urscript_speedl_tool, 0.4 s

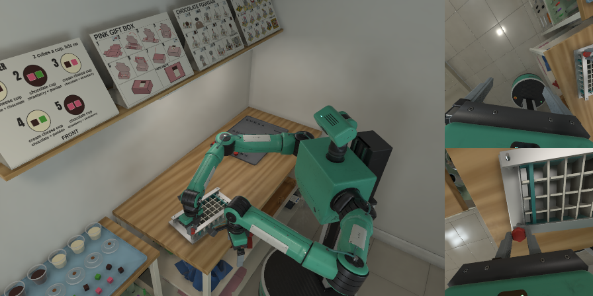R -117 1251 1049, 0 100 0, 68 0 73, 30. L 68 1010 759, 0 100 0, -25 0 97, 110. Base. Camera 1329, 1 59 81, 100 -2 0

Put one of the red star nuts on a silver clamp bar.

speedl(in_tool([0.000, 0.000, 0.000, -0.01, 0.00, 1.96]), a=5) # right
rq_move(254) # right
speedl(in_tool([0.000, 0.000, 0.000, 0.00, 0.00, 0.00]), a=5) # left
rq_move(0) # left
set_base([0.000, 0.000, 0.000])
